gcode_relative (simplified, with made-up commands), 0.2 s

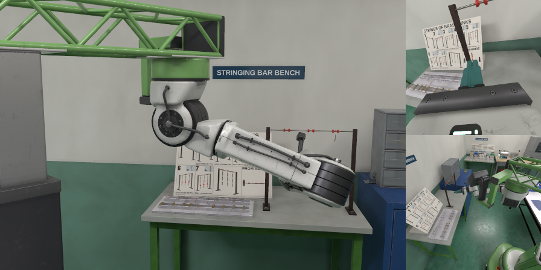R 902 88 1031, 59 79 -16, 80 -60 -2, 0. Base. Camera -325 -743 1337, 69 71 -14, 71 -70 0

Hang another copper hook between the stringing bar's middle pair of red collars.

G91 G1 X16.6 Y-21.8 Z24.0 A4.4 B-4.2 C-5.2 S0.0
